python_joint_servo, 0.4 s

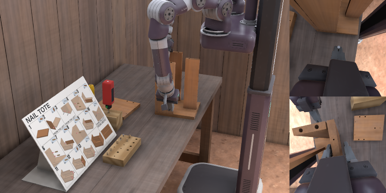R joints -46 45 19 100 -83 -19 38, 316 181 990, -3 43 -90, 100 6 0, 41. L joints 59 70 19 102 -135 -22 -16, 212 326 853, 0 -51 -86, -100 1 -1, 3. Torso joints 872. Base. Camera -264 1884 1663, 33 -85 -42, -93 -36 0
right.servo_j([-0.806, 0.794, 0.331, 1.746, -1.450, -0.325, 0.669])
right.gripper.move(0.041)
left.servo_j([1.027, 1.217, 0.337, 1.778, -2.352, -0.386, -0.282])
left.gripper.move(0.003)
torso.move(0.872)
base.move(0.000, 0.000, 0.000)

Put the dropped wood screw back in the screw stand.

right.servo_j([-0.797, 0.763, 0.315, 1.785, -1.479, -0.324, 0.688])
right.gripper.move(0.046)
left.servo_j([1.027, 1.216, 0.337, 1.778, -2.351, -0.386, -0.283])
left.gripper.move(0.000)
